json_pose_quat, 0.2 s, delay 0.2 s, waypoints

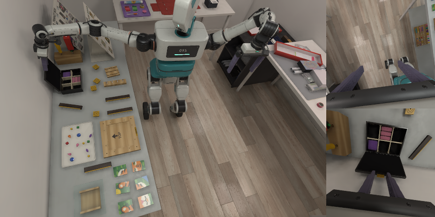R 76 -876 197, 4 -29 -96, 99 12 0, 42. L 378 276 425, 0 0 -100, 0 -100 0, 128. Base. Camera 1001 -331 1121, -50 16 -85, 14 98 10
{"right": {"position": [0.076, -0.876, 0.197], "rotation": [0.111, 0.655, 0.741, -0.098], "gripper": 0.042}, "left": {"position": [0.378, 0.276, 0.425], "rotation": [0.000, -1.000, 0.001, 0.000], "gripper": 0.128}, "base": [0.000, 0.000, 0.000]}

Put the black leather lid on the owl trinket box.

{"right": {"position": [0.076, -0.876, 0.195], "rotation": [0.111, 0.656, 0.740, -0.097], "gripper": 0.023}, "left": {"position": [0.378, 0.275, 0.425]}}
